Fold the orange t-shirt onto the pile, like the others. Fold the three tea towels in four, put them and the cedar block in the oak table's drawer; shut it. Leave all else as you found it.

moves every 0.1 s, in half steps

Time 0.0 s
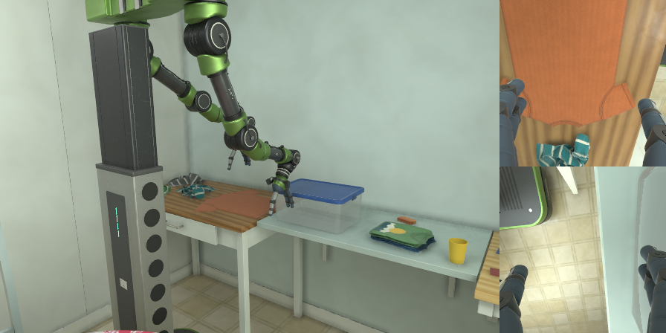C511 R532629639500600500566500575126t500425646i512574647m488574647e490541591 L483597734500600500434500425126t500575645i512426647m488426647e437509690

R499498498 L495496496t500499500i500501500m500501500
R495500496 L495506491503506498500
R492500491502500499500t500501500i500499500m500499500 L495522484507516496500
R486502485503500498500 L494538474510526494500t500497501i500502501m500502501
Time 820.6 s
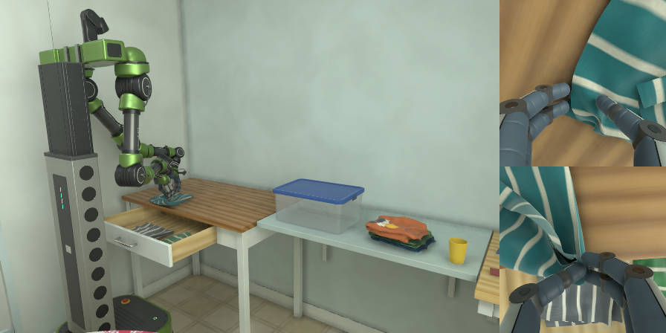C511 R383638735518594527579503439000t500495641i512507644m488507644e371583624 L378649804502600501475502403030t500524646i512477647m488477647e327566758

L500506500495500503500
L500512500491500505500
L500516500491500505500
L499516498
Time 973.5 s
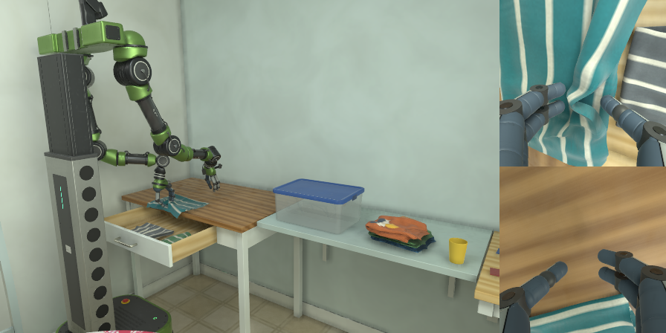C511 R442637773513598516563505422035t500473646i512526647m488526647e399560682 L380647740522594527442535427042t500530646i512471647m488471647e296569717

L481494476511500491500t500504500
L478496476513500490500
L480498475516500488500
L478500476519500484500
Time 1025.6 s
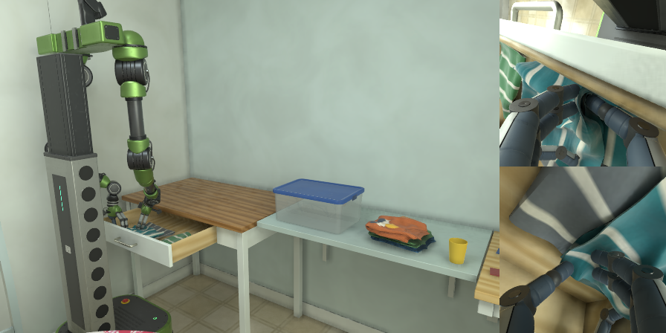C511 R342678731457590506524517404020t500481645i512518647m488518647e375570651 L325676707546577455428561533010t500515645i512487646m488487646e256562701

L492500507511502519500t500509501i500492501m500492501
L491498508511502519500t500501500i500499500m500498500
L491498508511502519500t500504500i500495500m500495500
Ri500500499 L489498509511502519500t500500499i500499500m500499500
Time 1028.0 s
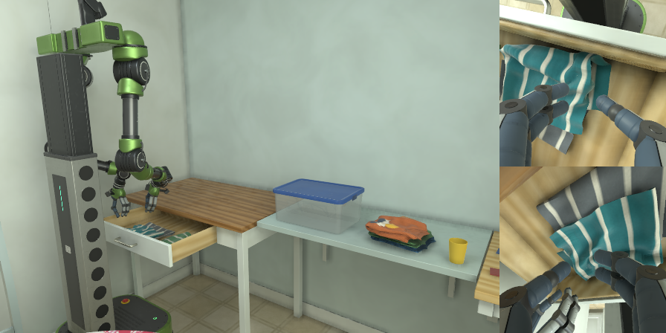C511 R359649721464593502548520415028t500477645i512522647m488522647e372568628 L321656720515594469415528544031t500524645i512476647m488477647e254562704

R582430453503482493500t500499500i500501500m500502500 L526440529501500497500
R585428451503482493500t500499500i500501500m500501500 L528438532502500496500
R570442458502486496500 L523448526
R543464474 L515468517
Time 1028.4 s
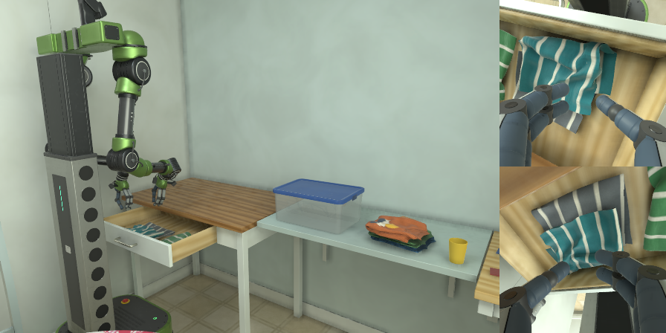C511 R372638714467594501556521420030t500476645i512523647m488523647e365566625 L326647725517594470415529544031t500524645i512476647m488477647e256563702

R519486489
hold
R500500500499500498500
hold
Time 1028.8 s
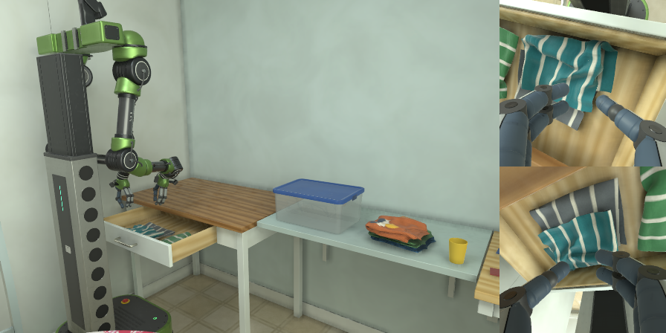C511 R374638713467594500557520420030t500476645i512523647m488523647e364566625 L326646726517594470415529544031t500524645i512476647m488477647e256563702

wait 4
R500500500
hold
hold
R485520495498490497500t500498500i500502500m500502500
R469540491495482491500t500497500i500504500m500504500
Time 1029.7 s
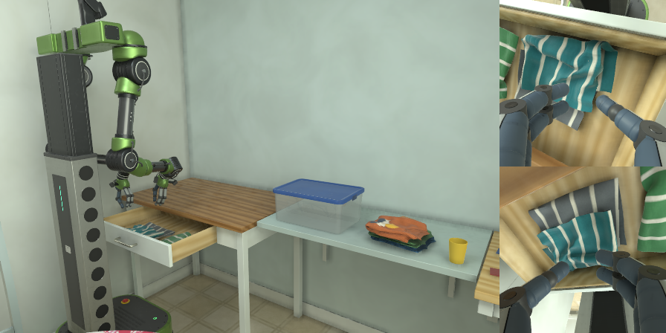C511 R372639713468595499559519421032t500475645i512524647m488524647e364566625 L326646726517594470415529544031t500524645i512476647m488477647e256563702

R457556486491474489500t500497500
R457558486490472487500t500497500i500503500m500504500
R459556485490470487500t500497500i500503500
R460556484489470486500t500496500i500503500m500503500
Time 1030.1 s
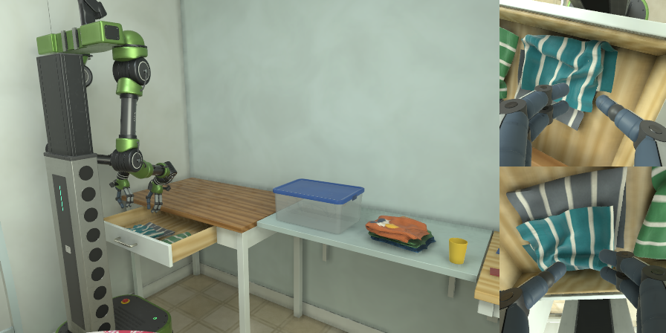C511 R366649710476597489572510431039t500471645i512528647m488528647e369567626 L326646726517594470415529544031t500524645i512476647m488477647e256563702

R464554482490472487500i500503500
R468552482490474487500t500497500i500503500m500503500
R476550479493482492500
R478550478497490495500
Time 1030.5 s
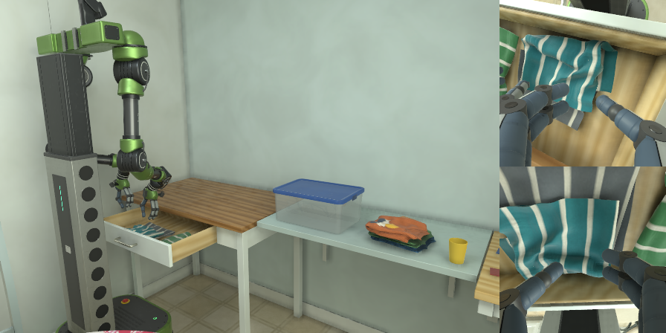C511 R361657707485597481581501441045t500468645i512531647m488531647e373568629 L326646726517594470415529544031t500524645i512476647m488477647e256563702

R482550478t500499500
R482548478t500499500i500501500m500502500
R485546479
R485544479t500498500i500502500
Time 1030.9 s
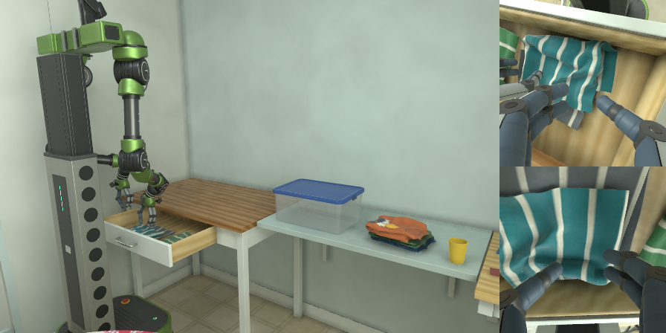C511 R358665704485597481582501442047t500467645i512531647m488532647e374568630 L326646726517594470415529544031t500524645i512476647m488477647e256563702

R486540480
R486536480
R488532484
R489526486
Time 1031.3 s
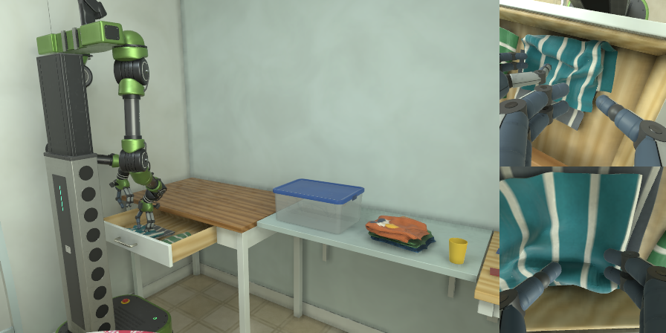C511 R356672701485597481581501442049t500466645i512533647m488532647e374568631 L326646726517594470415529544031t500524645i512476647m488477647e256563702

R490522487
R490518487
R489512486
R488506484
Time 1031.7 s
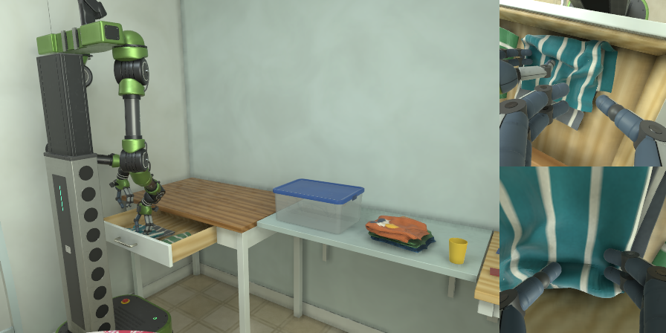C511 R354674699485597481581501442049t500466645i512533647m488532647e375568631 L326646726517594470415529544031t500524645i512476647m488477647e256563702

R486504480
R485502479
R484504477
R483506480
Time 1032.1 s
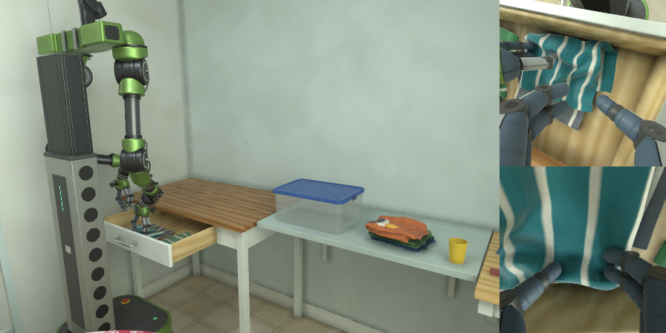C511 R352675696485597481581501442049t500466645i512533647m488532647e376568628 L326646726517594470415529544031t500524645i512476647m488477647e256563702

R483508480
R483510480
R486512480
R487512482
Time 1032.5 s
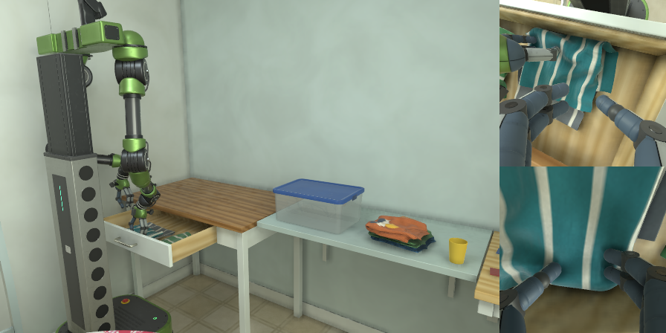C511 R349676693485597481581501442049t500466645i512533647m488532647e377567627 L326646726517594470415529544031t500524645i512476647m488477647e256563702

R489514486
R491514489
R493514492
R496512493
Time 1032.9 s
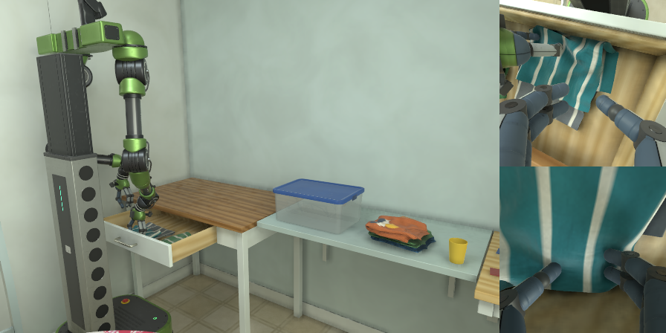C511 R348679691485597481581501442049t500466645i512533647m488532647e378567627 L326646725517594470415529544031t500524645i512476647m488477647e256563702

R497510495
hold
R499504498m500501499
Ri500501500
R499494498
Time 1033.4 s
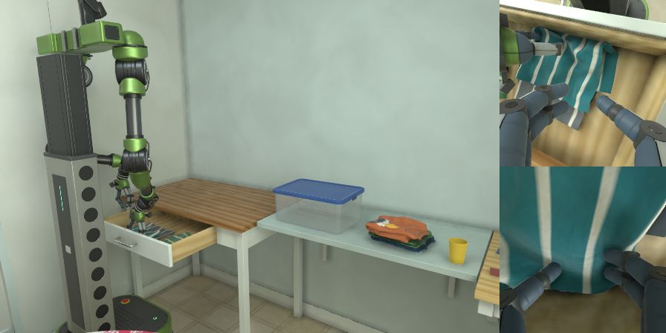C511 R347680691486597481581501442050t500466645i512533646m488533646e378567628 L326646725517594470415529544031t500524645i512476647m488477647e256563702

R499482498 L500498500
R500470500
R501462502
R502456503
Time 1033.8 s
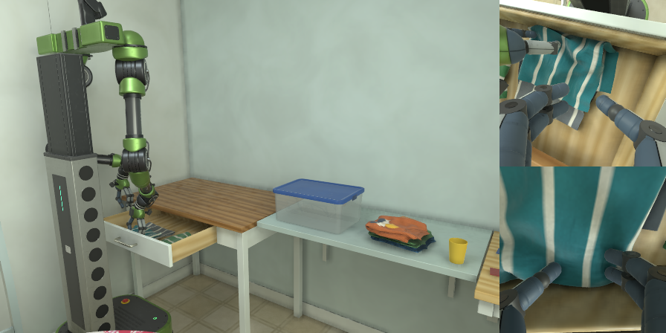C511 R347675691485597481581501442050t500466645i512533647m488533646e378567625 L326646726517594470415529544031t500524645i512476647m488477647e256563702

R505452504m500500501
R507448508
R509442511
R511438514
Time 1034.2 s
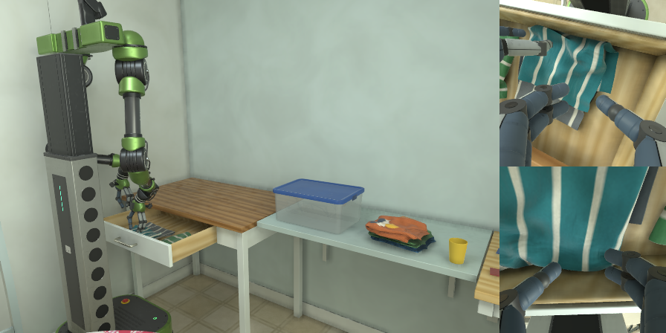C511 R349666692485597481581501442050t500466645i512533647m488533647e378566621 L326646726517594470415529544031t500524645i512476647m488477647e256563702

R514438515
R510454513
R506474506
hold
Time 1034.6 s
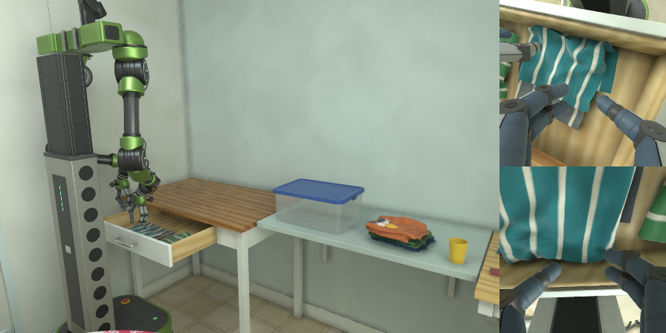C511 R350659694485597481581501442050t500466645i512533647m488533647e377565618 L326646726517594470415529544031t500524645i512476647m488477647e256563702

hold
hold
R511480503507492496500t500501500i500499500m500499500 L505480509504500495500t500503500i500498500m500498500
R521462504514484492500t500505499i500496499m500495499 L509460518509500492500t500505500i500496500m500496500
R531446505519478489500t500502500i500498500m500498500 L514444527514500489500m500495500
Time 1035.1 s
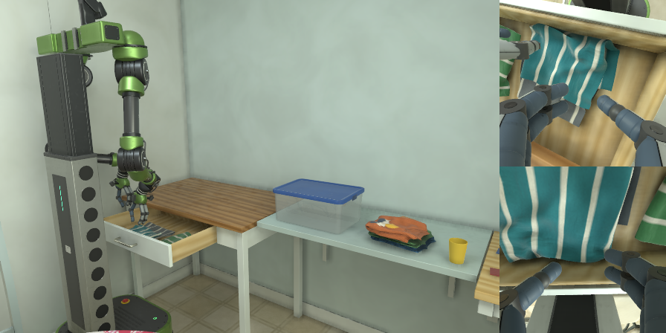C511 R352657694488598484583501445048t500467645i512532646m488532647e377564616 L327644727519594472416530545034t500526645i512475647m488475647e256562701

R535444505521476488500t500508498i500494499m500493498 L514440531518500487500t500503500i500497500
R537444503520476486500t500500501i500499500m500499500 L518442534518500487500t500504500i500496500m500496500
R537446503520476486500t500506499i500496499m500495499 L517444536517500485500t500504500i500496500m500496500
R537450503520474486500t500498501i500500501m500501501 L518448538517500485500t500505500i500495500m500495500
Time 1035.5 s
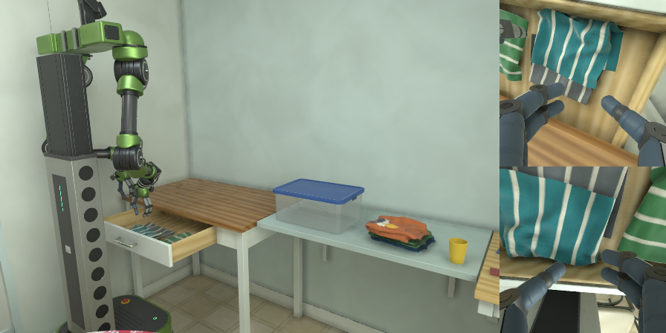C511 R358647695496600494590501457040t500471645i512529646m488528646e375562610 L330634732525595481418532548044t500531645i512470647m488471647e253561699

R540452504520474486500t500500501i500501501 L519450540516498488500
R541456503514470485500t500498501i500500501m500501501 L520454542516496492500t500504501i500495500m500495500
R541458503510466482500t500500501 L524456544517494497500t500504500
R541458503505464481500 L523458547517494501500t500505500i500495500m500495500
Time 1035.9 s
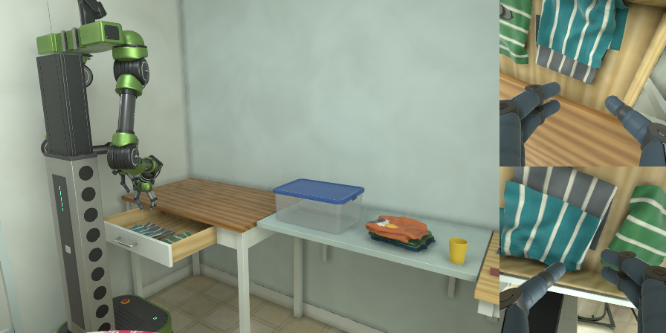C511 R364640696505600504596496472041t500471646i512529647m488528647e372560606 L333626739531595490419531550053t500536646i512465647m488466647e253561698

R541460503504462479500t500501500m500499500 L524460548516492504500t500503500
R543460502502462480500i500499500 L525460550516492504500t500504500i500495500m500495500
R543462502504462479500t500502499 L525462550516492504500t500504500
R543462502504462479500t500501500i500498500m500499500 L526462552516492504500t500505500i500495500m500495500
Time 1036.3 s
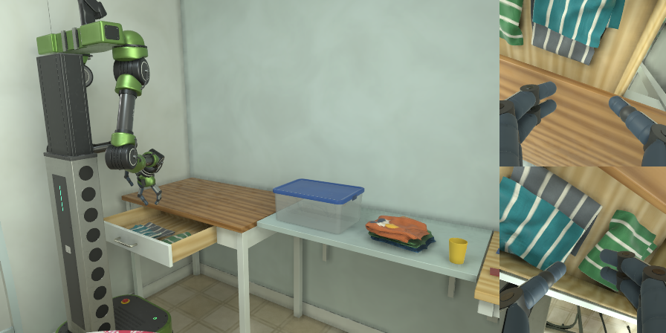C511 R372633697515599508599486493039t500472646i512528647m488528647e370560607 L337620748529596500416525549062t500540646i512461647m488461647e259563701

R544462499504462479500t500501500i500499500 L527464554516492504500
R544464499501462478500i500499500m500498500 L528464555516492504500t500505500i500495500m500495500
R546464498501462478500t500501500m500499500 L528466558516492504500
R546466498504462479500i500499500m500498500 L529468560515492505500t500505500i500495500m500494500
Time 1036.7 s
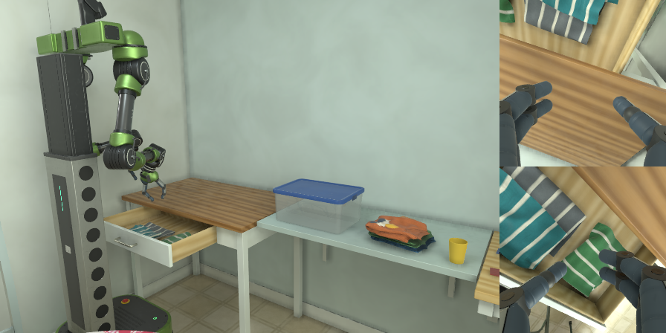C511 R378628697523596513596475512037t500473646i512527647m488527647e368560607 L341614756527596509414520547071t500545646i512457647m488457647e266566704

R547468497504460479500m500499500 L530468561515492505500i500496500
R546470496504460479500t500501500i500498500m500499500 L531470563516492504500t500505500i500494500m500495500
R548470495503462477500i500499500 L529470564516492504500t500504500m500496500
R548472495504462479500t500505499i500497499m500496499 L530472566516492504500t500505500i500495500m500495500
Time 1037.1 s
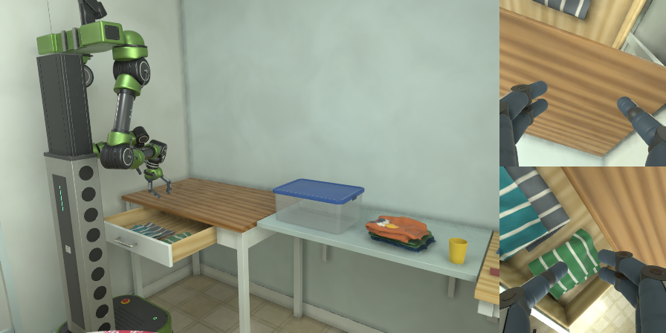C511 R387622696531592523586463534034t500474646i512525647m488525647e366560606 L347609768523595520411513544083t500550646i512451647m488451647e275568708

R550474494504462479500t500501500i500498500m500498500 L531474568516492504500t500504500i500496500m500496500
R551476495504462479500t500505498i500496499m500496499 L532476569516492504500t500505500i500495500m500495500
R551476495503462477500t500499500i500501500m500501500 L533480571517492506500t500505500i500495500m500495500
R552478494503462477500i500500501m500500501 L532482574516492504500t500505500i500495500m500495500
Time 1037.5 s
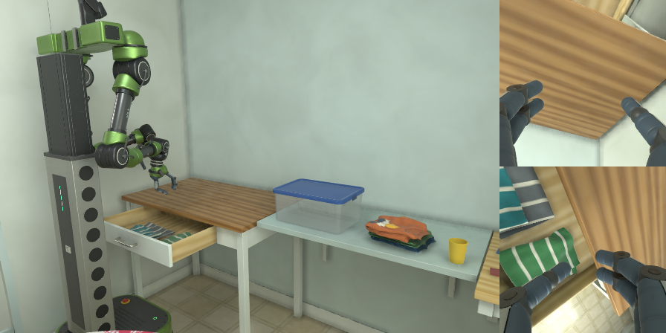C511 R395618696535588531574454549028t500477645i512523646m488523646e361559605 L351605778520594528409507542092t500555646i512446647m488446647e284569713

R550482494504464479500t500498501i500500501m500501501 L533484571516492504500
R536488495502474485500 L524488551
R519492496 L512492528
hold
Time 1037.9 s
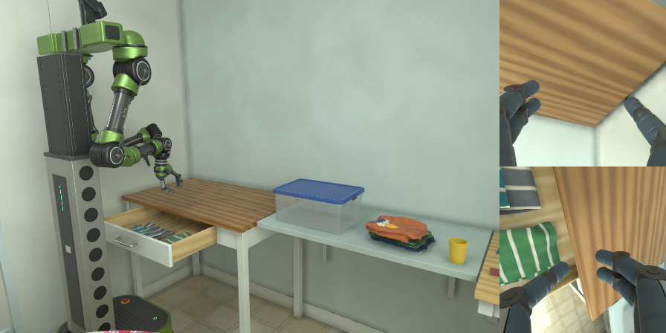C511 R403615695537584540558445561031t500475645i512523647m488524647e356558605 L356603789517592536408502538099t500559646i512442647m488443647e292570717

L498498501
R499500498500500500500 L497498499502500499500
hold
hold
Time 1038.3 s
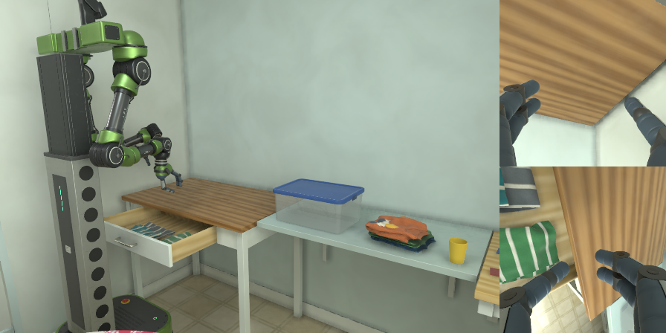C511 R403615695538584540557445561031t500475645i512523647m488524647e356558605 L356603789517591537408502538099t500559646i512442647m488443647e292570717

hold
L499500498 B500498500
R497498499 B500494500
B500487499
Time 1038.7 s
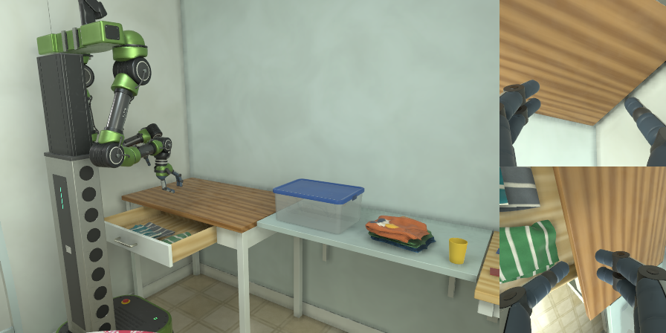C511 R404615695538584540557445561031t500475645i512523647m488524647e357558605 L357603789517591537408502538099t500559646i512442647m488443647e292570717

B500480499
B500472499
B499466499
B499459498
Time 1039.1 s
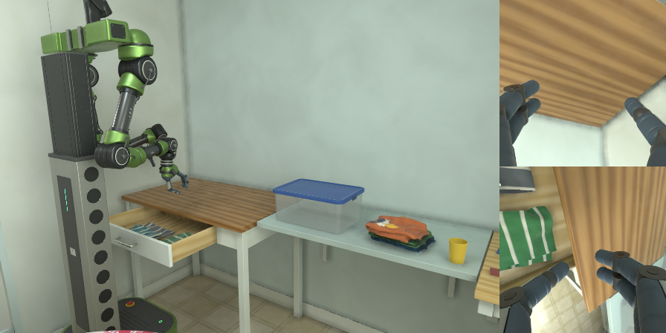C511 R413615687538584540558445561031t500475645i512523647m488524647e365558598 L367603781517591537408502539099t500559646i512442647m488443647e301570710

B499454498
B500449498
B500444497
R502500499 B499439497
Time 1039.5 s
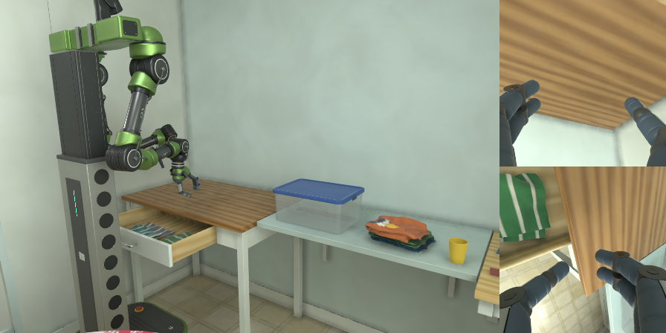C511 R430615672538584539558445560031t500475645i512523647m488524647e381558585 L385603767518591537408502539099t500559646i512442647m488443647e317570698

B499436497
B499433497
B499431497
B499429497
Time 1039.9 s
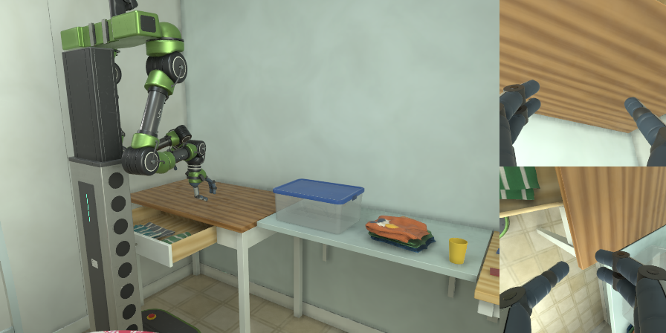C511 R452615654538584539559445560031t500475645i512523647m488524647e401558567 L408603749518591537408502540099t500559646i512442647m488443647e339570680

B499428497
B499427497
B499428497
B499430497
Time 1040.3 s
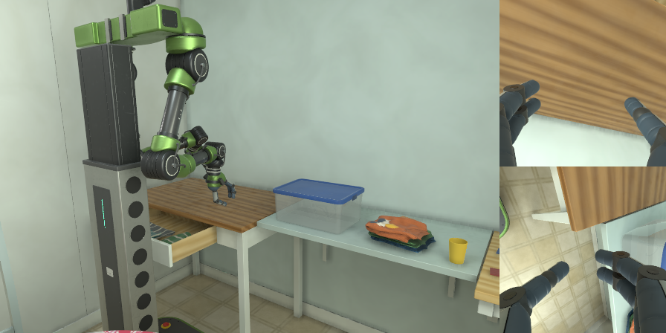C511 R476615633539584539559445559031t500475645i512523647m488524647e424558547 L432603729518591537409502541099t500559646i512442647m488443647e362570661

B499432497
B499434497
B499437497
B499442497
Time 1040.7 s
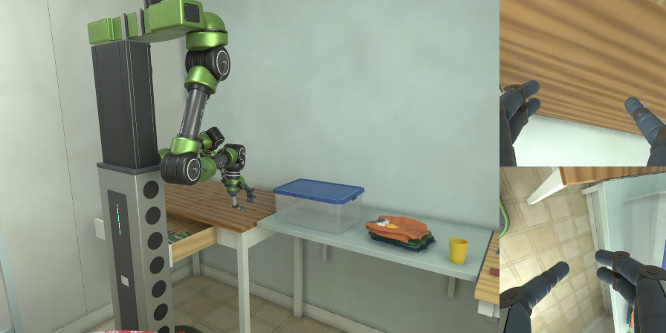C511 R496615615539584538560445559031t500475645i512523647m488524647e444558529 L453603711518591537409502542099t500559646i512442647m488443647e383570643

B500446498
B500451498
B500457498
B499463498
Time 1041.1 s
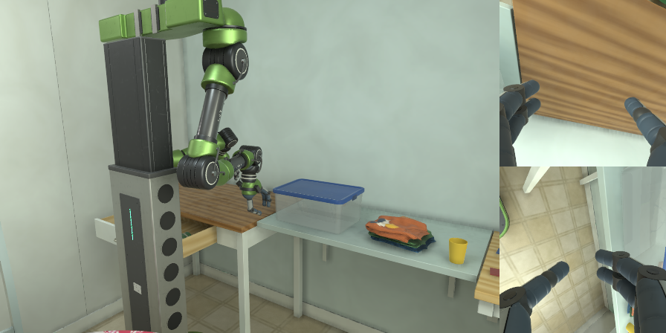C511 R510615603539584538560445558031t500475645i512523647m488524647e459558515 L468603699518591536409502542099t500559646i512442647m488442647e399570630

B500469499
B500476499
B500483499
B499490499
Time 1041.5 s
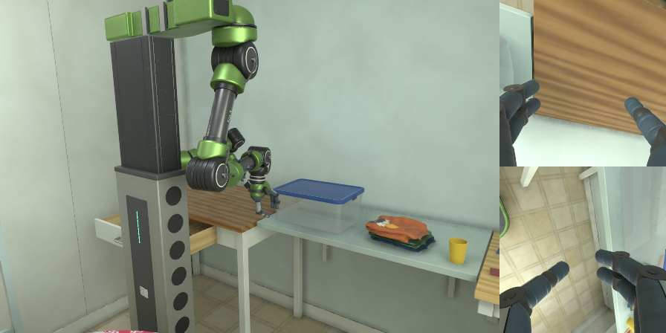C511 R518615595539584538560445558031t500475645i512523647m488524647e467558508 L476603691519591536409502542099t500559646i512442647m488442647e407570623

B500495500
B504491499
B509480497
B514466496
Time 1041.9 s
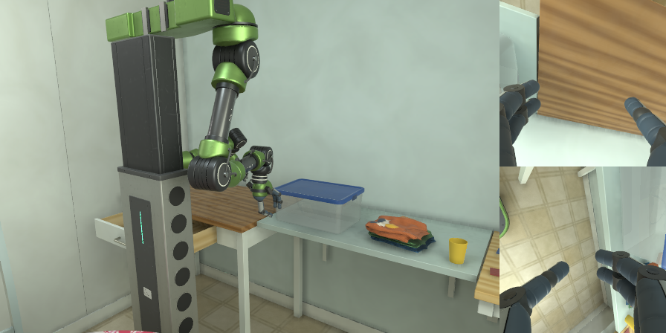C511 R522615594540583538560445558031t500475645i512523647m488524647e471558506 L480603690520591536410503543099t500559646i512442647m488442647e412570621

B518455495
B522446494
B524440492
B525438492
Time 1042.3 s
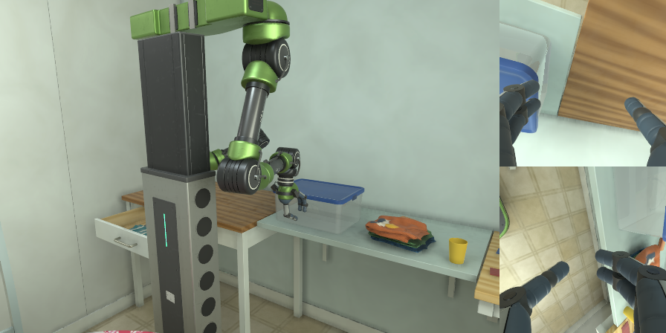C511 R548615583540584537562445557031t500475645i512523647m488524647e491558498 L508603680520591536411502545099t500559646i512442647m488442647e434570615

B524440492
B523444493
B520450494
B517459495
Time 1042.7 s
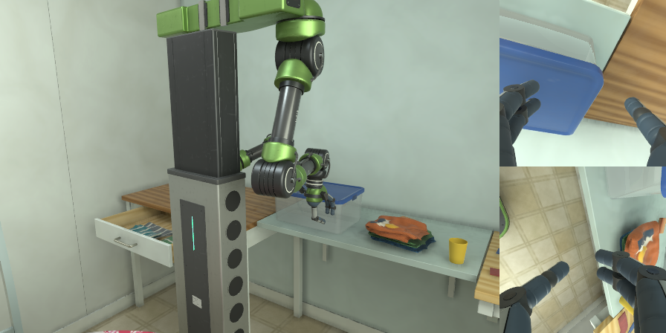C511 R571615573541584536563445556031t500475645i512523647m488524647e514558489 L533603671520591535411502546099t500559646i512442647m488442647e459570606

B512470496
B507482498
B504492497
B508495490
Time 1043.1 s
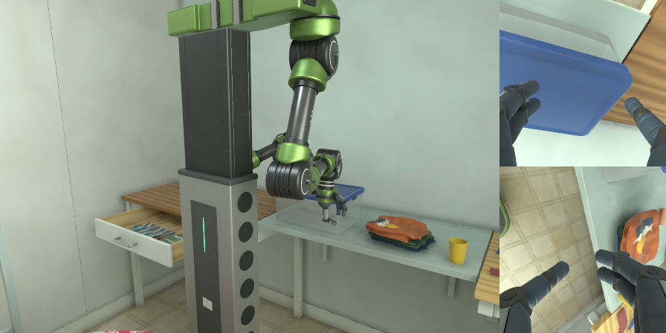C511 R578615570541584536563445555031t500475645i512523647m488524647e523558485 L541603668521591535412502547099t500559646i512442647m488442647e469570603

B517489477
B527480464
B536472452
L520502498 B544466442
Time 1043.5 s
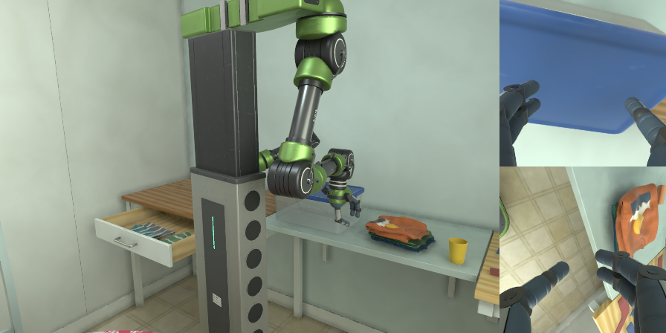C511 R593615563545584531569445548031t500475645i512523647m488524647e528558485 L567603664525591533418502557099t500559646i512442647m488442647e486570607

B549461433
B552458428
B553458426
B552458427
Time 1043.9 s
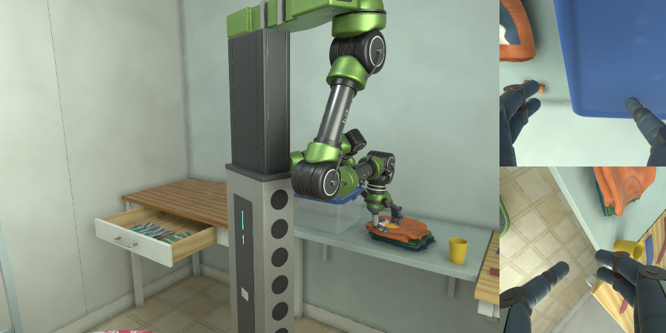C511 R622615544550584521577445532031t500475645i512523647m488524647e541558481 L618603649531591527431502572099t500559646i512442647m488442647e524570609

B549460431
B546464437
B540469445
B532475455
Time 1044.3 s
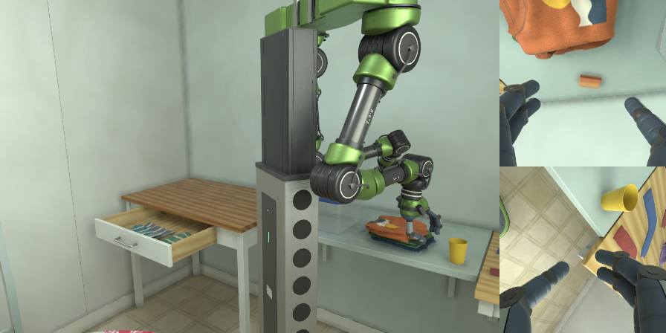C511 R643616523553584512582446518031t500475645i512523647m488524647e552558476 L657603627535591521445501583099t500559646i512442647m488442647e559570605

B523482468
B514491482
hold
hold
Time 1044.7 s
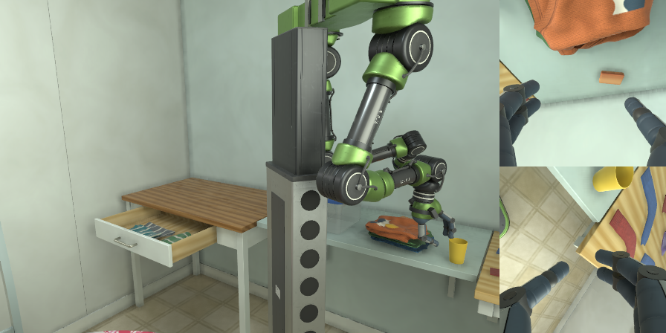C511 R647615517554584510582445515031t500475645i512523647m488524647e556557473 L666603621536591520449502586099t500559646i512442647m488442647e571570602

hold
hold
hold
hold
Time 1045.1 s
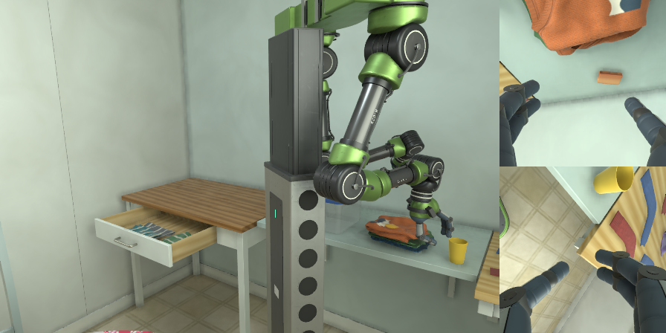C511 R647615518554584510582445515031t500475645i512523647m488524647e556558474 L665603621536591520449502586099t500559646i512442647m488442647e571570602

hold
hold
hold
L510508532498500504500
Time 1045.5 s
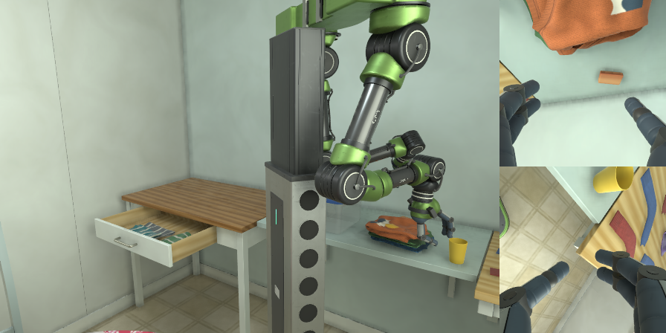C511 R647615518554584510582445515031t500475645i512523647m488524647e556558474 L666603621536591520449502586099t500559646i512442647m488442647e571570602

L524520560495498508500
L536530583494498513500
L538534587494498513500
L536536583494498513500
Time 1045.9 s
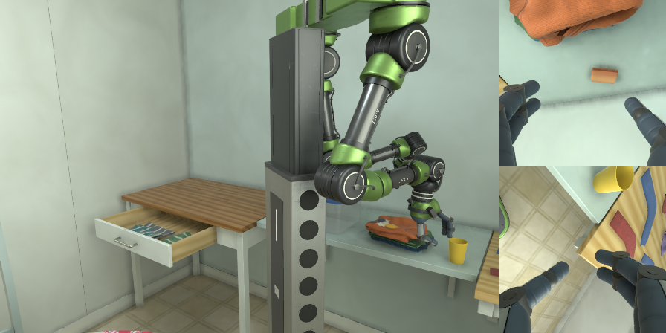C511 R647615518554584510582445515031t500475645i512523647m488524647e556558474 L671608634529594517448501585099t500559646i512442647m488442647e578569603

L532536577494498513500
L527538568494498513500
L523538558494498513500
L521540550494500510500
